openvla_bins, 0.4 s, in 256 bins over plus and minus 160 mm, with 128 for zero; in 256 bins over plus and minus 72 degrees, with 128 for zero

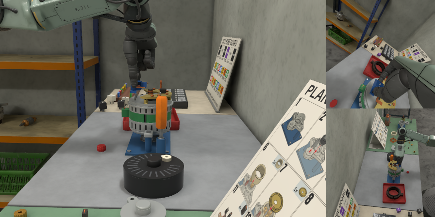R -75 -80 860, -2 97 25, 9 -24 97, 7, tips 22 37 148, 21 73 150, 8 54 76, -13 52 68. Base. Camera 323, 2 -97 -25

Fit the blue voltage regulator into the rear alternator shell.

130 131 130 127 125 126 0 128 128 128 128 128 128 128 128 128 128 128 128 128 128 128
